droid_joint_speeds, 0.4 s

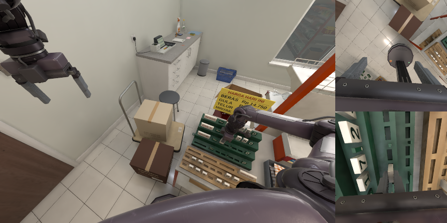R joints 54 72 -86 80 -58 -6 47, 401 -484 118, -1 -1 -100, -76 65 0, 11. L joints 156 28 -139 94 -81 54 135, 475 227 596, 0 0 -100, 0 -100 0, 110. Torso joints 899. Base. Head -14 48. Camera 132 -21 828, 65 -16 -74, -24 -97 0

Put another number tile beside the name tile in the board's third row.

[-0.04, -0.05, -0.01, -0.07, 0.05, 0.01, -0.02, 1.00, 0.00, 0.00, 0.00, 0.00, 0.00, 0.00, 0.00, 0.00, 0.000, 0.000, 0.000, 0.000, 0.00, 0.00]
